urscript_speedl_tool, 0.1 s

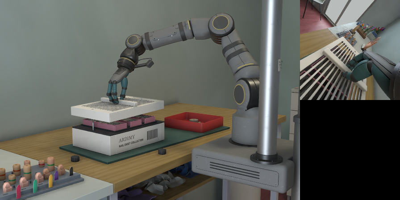R -112 223 1423, 1 100 0, -66 0 -75, 11, tips 13 27 104, 18 50 105, 4 51 105. Base. Camera 385, 0 15 99, 100 1 0

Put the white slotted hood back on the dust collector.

speedl(in_tool([0.003, -0.002, 0.004, 0.00, 0.00, 0.00]), a=5)
rq_move(255)
set_thumb([0.000, 0.000, 0.000])
set_index([0.000, 0.000, 0.000])
set_middle([0.000, 0.000, 0.000])
set_base([0.000, 0.000, 0.00])
